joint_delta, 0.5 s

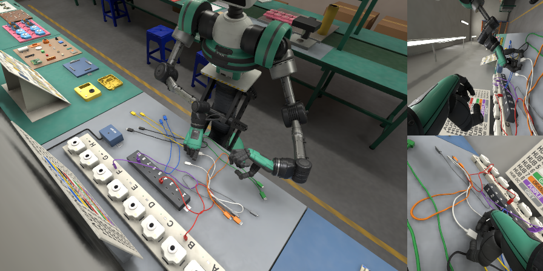R joints 47 8 -70 91 14 -75 52, 460 120 -5, 0 0 -100, 93 36 0, 13, tips 17 27 106, 17 67 107, 6 43 74, -10 40 66, -22 39 60. L joints 27 39 7 73 116 -87 -121, 543 320 165, 65 -55 -52, 28 82 -50, 11, tips 18 -28 106, 17 -65 108, 6 -43 74, -10 -40 66, -22 -39 59. Torso joints 274. Base. Camera 962 447 796, -58 -34 -74, -56 82 6

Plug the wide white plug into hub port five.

R498501500497502505498495t500504500i500496501m500500499l500500500 L501500500499500500500501t500500500i500500500m500500500r500500500l500500500 B500500500
